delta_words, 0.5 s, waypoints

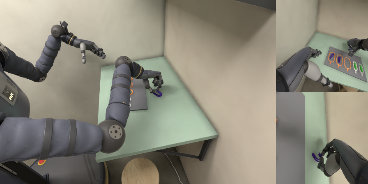R 56 466 541, 42 80 -42, 70 0 71, 0, tips 18 36 107, 19 54 109, 6 44 65, -10 42 58, -22 41 52. L -277 349 725, 38 72 -58, -77 -9 -63, 96, tips 15 12 123, 21 -106 124, 4 -106 125, -13 -107 122, -28 -104 102. Base. Camera 491, -6 65 76, 100 10 0

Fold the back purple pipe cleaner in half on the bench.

R right 6 down 4 away 7 tipnear 5 tipleft 1 open 1t500505498i501494497m500500500r500500500l500500500 L right 0 tipaway 0 B500500500
